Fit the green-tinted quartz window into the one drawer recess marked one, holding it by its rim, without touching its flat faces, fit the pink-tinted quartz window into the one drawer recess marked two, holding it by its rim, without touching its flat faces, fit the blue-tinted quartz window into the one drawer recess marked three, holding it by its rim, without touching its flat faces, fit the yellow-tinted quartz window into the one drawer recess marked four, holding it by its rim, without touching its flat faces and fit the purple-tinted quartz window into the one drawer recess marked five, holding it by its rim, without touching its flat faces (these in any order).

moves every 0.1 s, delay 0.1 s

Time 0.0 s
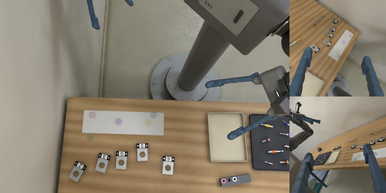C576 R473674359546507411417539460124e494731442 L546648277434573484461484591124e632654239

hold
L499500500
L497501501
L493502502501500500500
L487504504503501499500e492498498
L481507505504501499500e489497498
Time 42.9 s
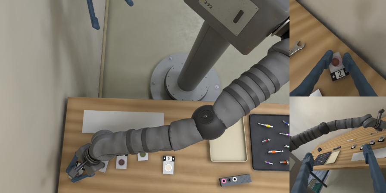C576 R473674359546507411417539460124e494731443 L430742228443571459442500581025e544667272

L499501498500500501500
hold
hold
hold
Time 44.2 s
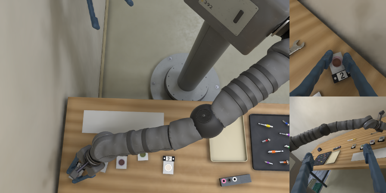C576 R473674359546507411417539460124e494731443 L430744229442571459442500581025e544669272

L502500501
hold
hold
hold
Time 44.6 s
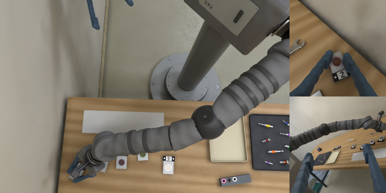C576 R473674359546507411417539460124e494731443 L431744229442571459442500581025e545668272

hold
L500500500500500500505
hold
hold
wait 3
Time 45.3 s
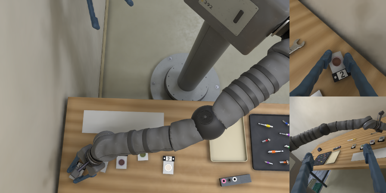C576 R473674359546507411417539460124e494731443 L431744229442571459442500581030e545668272

L500498500
L500494500
L501488500500500499500
L502484500501500498500
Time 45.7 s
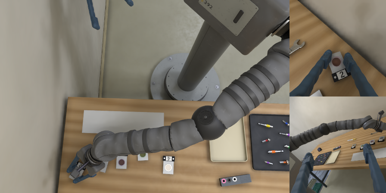C576 R473674359546507411417539460124e494731443 L431742229443571459442500581030e545667271

L504478502503500496500
L507471503505500493500
L511464507507500490500
L516459510509500488500
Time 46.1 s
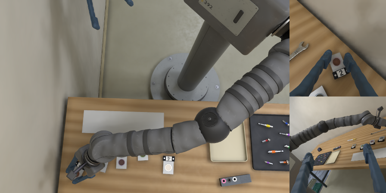C576 R473674359546507411417539460124e494731443 L433733230448577463442500581030e546660268

L520459512510500487500
L521461513510500487500
L519467512508500489500
L515474510507500491500
